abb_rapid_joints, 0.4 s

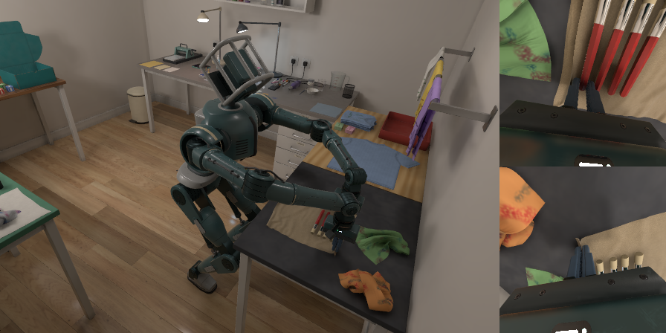R joints 98 21 -113 62 -74 73 127, 598 -157 782, 4 3 -100, -100 0 -4, 2. L joints 89 3 -98 52 95 -83 -42, 573 18 774, 0 0 -100, -100 1 0, 15. Torso joints 248. Base. Camera 635 -940 1592, -38 73 -57, 86 50 6
T_ROB_R: MoveAbsJ [97.9,21.2,-113.0,61.7,-73.7,73.0,127.1], vmax, fine, tool0;
T_ROB_R: g_MoveTo 1.9;
T_ROB_L: MoveAbsJ [89.4,3.4,-98.4,51.9,94.9,-82.9,-42.1], vmax, fine, tool0;
T_ROB_L: g_MoveTo 14.6;
Set_torso [248.5];
Set_base [0.0,0.0,0.0];

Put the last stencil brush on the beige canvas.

T_ROB_R: MoveAbsJ [98.0,21.2,-113.0,61.6,-73.7,73.2,127.1], vmax, fine, tool0;
T_ROB_R: g_MoveTo 0.0;
T_ROB_L: MoveAbsJ [90.3,2.9,-100.4,51.1,97.1,-82.6,-43.2], vmax, fine, tool0;
T_ROB_L: g_MoveTo 29.6;
Set_torso [247.6];
Set_base [0.1,0.1,0.0];
